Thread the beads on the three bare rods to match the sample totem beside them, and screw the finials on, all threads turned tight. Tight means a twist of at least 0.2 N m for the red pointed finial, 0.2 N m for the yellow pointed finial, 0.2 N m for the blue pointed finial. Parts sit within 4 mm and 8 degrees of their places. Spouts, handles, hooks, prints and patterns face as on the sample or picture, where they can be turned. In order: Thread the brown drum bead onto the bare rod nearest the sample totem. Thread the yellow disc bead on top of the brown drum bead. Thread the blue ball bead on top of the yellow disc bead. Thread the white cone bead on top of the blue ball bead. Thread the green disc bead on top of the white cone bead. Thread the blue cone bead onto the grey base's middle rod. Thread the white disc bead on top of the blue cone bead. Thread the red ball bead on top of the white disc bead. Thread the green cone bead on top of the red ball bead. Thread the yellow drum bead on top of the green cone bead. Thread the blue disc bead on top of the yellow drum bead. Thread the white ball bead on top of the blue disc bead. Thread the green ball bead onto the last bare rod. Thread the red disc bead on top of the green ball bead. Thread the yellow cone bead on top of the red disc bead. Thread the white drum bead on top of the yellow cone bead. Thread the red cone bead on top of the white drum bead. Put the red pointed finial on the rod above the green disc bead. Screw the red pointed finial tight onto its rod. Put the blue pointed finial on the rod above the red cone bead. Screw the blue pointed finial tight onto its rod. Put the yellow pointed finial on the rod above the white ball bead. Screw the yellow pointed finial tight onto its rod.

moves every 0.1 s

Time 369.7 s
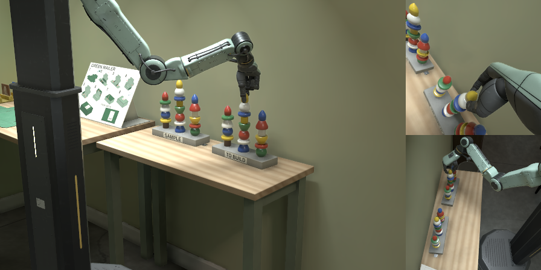C517 R547619787500600500544500590010t517534648i521576650m508552581r487549573e458585753

R499500501500539500500
R499500501500538499500m500500496r500501497
R499500501499537499500
R499500501499536500500m500501497r500501497
R499500502499535500500
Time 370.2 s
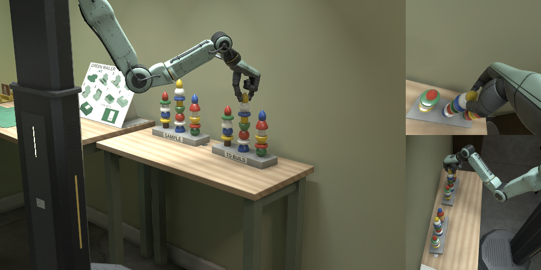C517 R547619787500600500592500539011t518534648i521576650m508553576r487550568e443593757

R499500502499535500500
R499500502499535500500t507527491m500501499r500501499
R499500502499535500500
R499500502499535500500
R499500503499536500500
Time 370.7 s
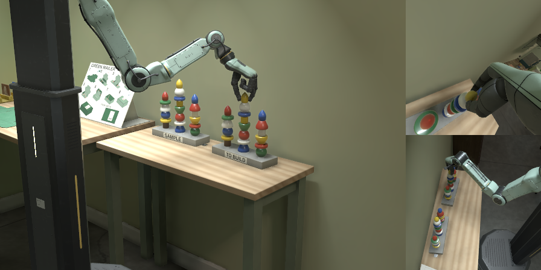C517 R546619787500600501596500473011t519535648i521576650m508554575r487551567e440594763

R500500503499537500500
R500500503499538501500
R500500503499539501500
R500500503499537501500
R501500503499532501500
